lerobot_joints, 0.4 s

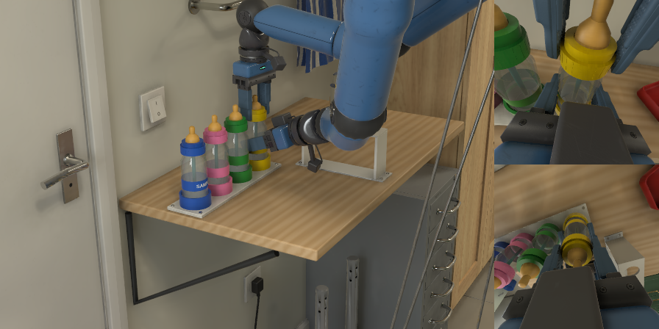R joints -16 45 54 0 -99 10, 659 -46 142, 1 0 -100, 11 -99 0, 51. L joints -39 26 48 -75 -49 92, 661 -46 67, 91 20 -37, 21 -98 0, 54. Torso joints 800. Base. Camera -681 1159 731, 70 -61 -37, -67 -75 -2
{"right_j1.pos": -16.5, "right_j2.pos": 44.9, "right_j3.pos": 54.1, "right_j4.pos": -0.3, "right_j5.pos": -98.8, "right_j6.pos": 9.9, "right_grip.pos": 54, "left_j1.pos": -39.0, "left_j2.pos": 25.7, "left_j3.pos": 48.4, "left_j4.pos": -74.8, "left_j5.pos": -48.7, "left_j6.pos": 92.1, "left_grip.pos": 58, "t1.pos": 799.6, "forward.pos": 0.0, "left.pos": 0.0, "turn_left.pos": 0.0}

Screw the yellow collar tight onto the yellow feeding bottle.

{"right_j1.pos": -16.4, "right_j2.pos": 45.2, "right_j3.pos": 53.6, "right_j4.pos": -0.2, "right_j5.pos": -99.0, "right_j6.pos": 59.9, "right_grip.pos": 49, "left_j1.pos": -39.0, "left_j2.pos": 25.9, "left_j3.pos": 48.2, "left_j4.pos": -74.7, "left_j5.pos": -48.7, "left_j6.pos": 92.0, "left_grip.pos": 52, "t1.pos": 799.7, "forward.pos": -0.1, "left.pos": 0.0, "turn_left.pos": 0.0}
